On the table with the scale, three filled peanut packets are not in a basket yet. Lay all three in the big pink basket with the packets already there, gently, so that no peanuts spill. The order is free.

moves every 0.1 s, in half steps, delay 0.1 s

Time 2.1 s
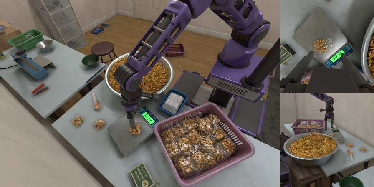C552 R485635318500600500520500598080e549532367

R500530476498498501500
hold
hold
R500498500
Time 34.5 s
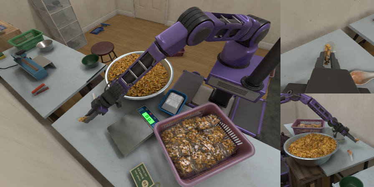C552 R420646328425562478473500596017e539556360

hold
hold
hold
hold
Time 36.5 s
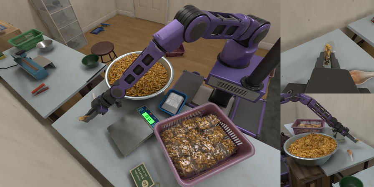C552 R420646327424562478472500596017e537556364

R530490491
R557482480
R580472471
R597468464501498497500
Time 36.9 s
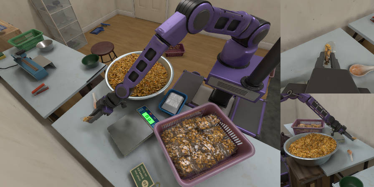C552 R429643324424561478473500596017e538550367

R603470463503494493500
R604472464504494492500
R604474464504494492500
R606474463503494491500
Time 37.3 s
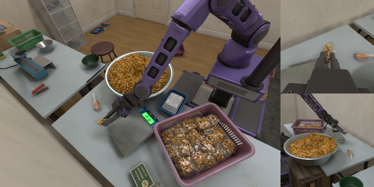C552 R451637316427565477469500595017e548534365

R604476464503494491500e559444483
R604476464503492491500
R604478464506492491500
R604480464506494491500
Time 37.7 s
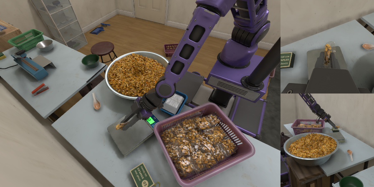C552 R473631308433570474464500593017e560522362

R606482463503494491500
R604482464503494491500
R606484463504494492500
R607490462504494492500
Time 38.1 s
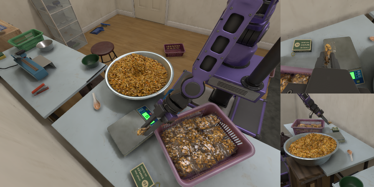C552 R496627299439574473459500591017e576514357

R607496465504494492500e538480505
R607502462506492491500e515486514
R606506463506492491500e499492516
R603518463503494491500e497500502
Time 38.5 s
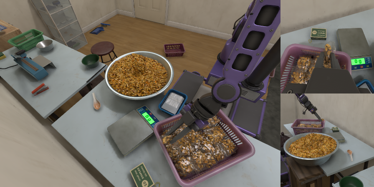C552 R519626290445579472454499589017e585509357

R599532463503494491500
R580546469503494493500
R557556477501494494500
R532556487502496496500
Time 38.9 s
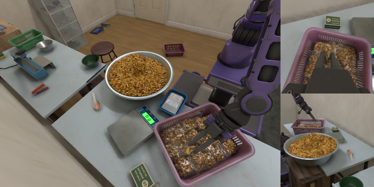C552 R539634283450582472451500587017e585511354

R515544494
R504526499
R500510500
hold
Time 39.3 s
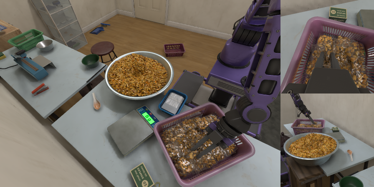C552 R542642282452583472450500587017e583516348

hold
hold
R500500500500500500531
hold
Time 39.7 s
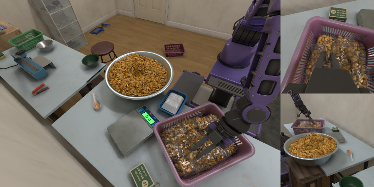C552 R542642282452583472450500586018e583516348

hold
hold
R500496500
R500482500
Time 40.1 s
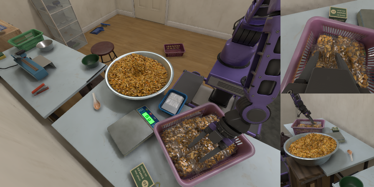C552 R542642282452583472450500586048e583516348

R501470502
R501478502e494490519
Re475502517
Re464508515
